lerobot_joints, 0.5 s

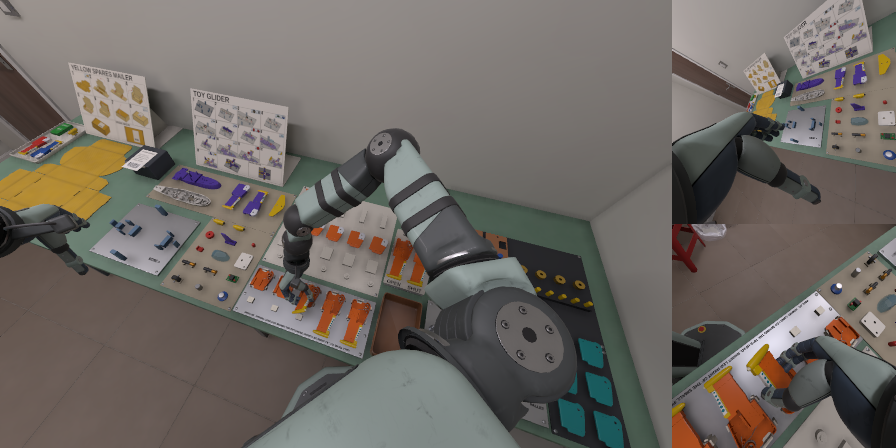R joints 96 21 49 101 39 -12 -55, 359 -83 71, -58 -21 -78, 48 69 -54, 32, tips 13 16 104, 20 61 105, 5 61 105, -9 36 47. L joints 158 28 28 113 39 -9 -16, 520 214 389, 0 0 -100, -100 0 0, 81, tips 13 10 103, 18 -89 104, 3 -89 105, -11 -90 102. Torso joints 829. Base. Head -31 54. Camera 117 -37 749, 50 -30 -81, -52 -85 0
{"right_j1.pos": 96.3, "right_j2.pos": 20.9, "right_j3.pos": 48.9, "right_j4.pos": 100.6, "right_j5.pos": 39.0, "right_j6.pos": -12.2, "right_j7.pos": -54.5, "right_grip.pos": 39, "right_thumb_x.pos": 12.9, "right_thumb_y.pos": 16.3, "right_thumb_z.pos": 104.4, "right_index_x.pos": 19.7, "right_index_y.pos": 60.6, "right_index_z.pos": 105.4, "right_middle_x.pos": 4.6, "right_middle_y.pos": 60.7, "right_middle_z.pos": 105.2, "right_ring_x.pos": -8.9, "right_ring_y.pos": 35.7, "right_ring_z.pos": 47.2, "left_j1.pos": 157.8, "left_j2.pos": 28.2, "left_j3.pos": 27.9, "left_j4.pos": 113.5, "left_j5.pos": 38.5, "left_j6.pos": -8.9, "left_j7.pos": -15.8, "left_grip.pos": 100, "left_thumb_x.pos": 12.6, "left_thumb_y.pos": 10.3, "left_thumb_z.pos": 103.3, "left_index_x.pos": 17.8, "left_index_y.pos": -89.0, "left_index_z.pos": 104.3, "left_middle_x.pos": 3.4, "left_middle_y.pos": -89.5, "left_middle_z.pos": 105.3, "left_ring_x.pos": -10.6, "left_ring_y.pos": -90.1, "left_ring_z.pos": 102.1, "t1.pos": 829.3, "forward.pos": 0.0, "left.pos": 0.0, "turn_left.pos": 0.0, "pan.pos": -31.4, "tilt.pos": 54.3}

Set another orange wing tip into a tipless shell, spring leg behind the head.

{"right_j1.pos": 94.9, "right_j2.pos": 17.4, "right_j3.pos": 50.0, "right_j4.pos": 99.7, "right_j5.pos": 40.0, "right_j6.pos": -13.6, "right_j7.pos": -51.1, "right_grip.pos": 21, "right_thumb_x.pos": 14.5, "right_thumb_y.pos": 37.6, "right_thumb_z.pos": 98.9, "right_index_x.pos": 18.8, "right_index_y.pos": 50.8, "right_index_z.pos": 103.0, "right_middle_x.pos": 4.7, "right_middle_y.pos": 49.9, "right_middle_z.pos": 101.8, "right_ring_x.pos": -8.9, "right_ring_y.pos": 35.3, "right_ring_z.pos": 47.9, "left_j1.pos": 157.8, "left_j2.pos": 28.2, "left_j3.pos": 27.9, "left_j4.pos": 113.5, "left_j5.pos": 38.5, "left_j6.pos": -8.9, "left_j7.pos": -15.8, "left_grip.pos": 100, "left_thumb_x.pos": 12.6, "left_thumb_y.pos": 10.3, "left_thumb_z.pos": 103.3, "left_index_x.pos": 17.8, "left_index_y.pos": -89.0, "left_index_z.pos": 104.3, "left_middle_x.pos": 3.4, "left_middle_y.pos": -89.5, "left_middle_z.pos": 105.3, "left_ring_x.pos": -10.6, "left_ring_y.pos": -90.1, "left_ring_z.pos": 102.1, "t1.pos": 829.2, "forward.pos": 0.0, "left.pos": 0.0, "turn_left.pos": 0.0, "pan.pos": -31.4, "tilt.pos": 54.3}
